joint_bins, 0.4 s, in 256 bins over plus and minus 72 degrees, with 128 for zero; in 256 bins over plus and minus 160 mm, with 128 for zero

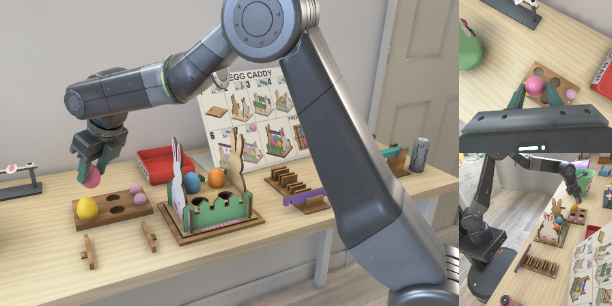R joints -39 42 63 -1 48 3, 638 377 894, 35 26 -90, 59 -80 0, 42. Torso joints 309. Base. Camera -161 417 1269, 83 -39 -40, -43 -90 1

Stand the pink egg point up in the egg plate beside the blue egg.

123 107 159 125 118 135 85 128 128 128 128
